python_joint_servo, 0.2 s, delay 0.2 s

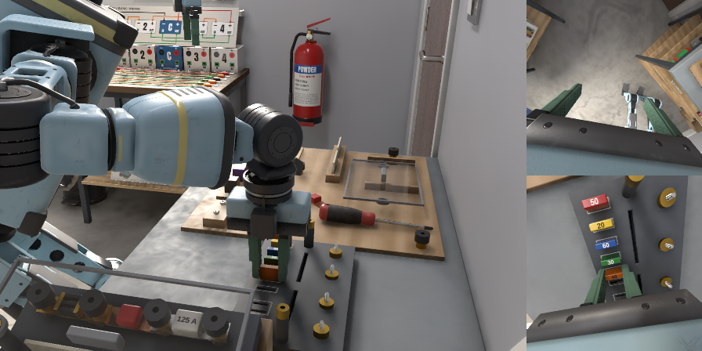R joints 110 103 -86 113 -90 81 -48, 338 -553 839, 2 0 -100, 85 -52 1, 28. L joints 13 120 34 113 121 -90 37, 417 372 1045, 0 0 -100, 0 -100 0, 110. Torso joints 344. Base. Camera 128 -1147 1255, 29 87 -39, 95 -32 0
right.servo_j([1.924, 1.795, -1.506, 1.980, -1.579, 1.421, -0.837])
right.gripper.move(0.028)
left.servo_j([0.222, 2.094, 0.601, 1.970, 2.110, -1.570, 0.641])
left.gripper.move(0.110)
torso.move(0.344)
base.move(0.000, 0.000, 0.000)

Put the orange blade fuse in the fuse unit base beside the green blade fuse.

right.servo_j([1.916, 1.790, -1.506, 1.982, -1.580, 1.426, -0.833])
right.gripper.move(0.000)
left.servo_j([0.223, 2.097, 0.603, 1.968, 2.112, -1.571, 0.641])
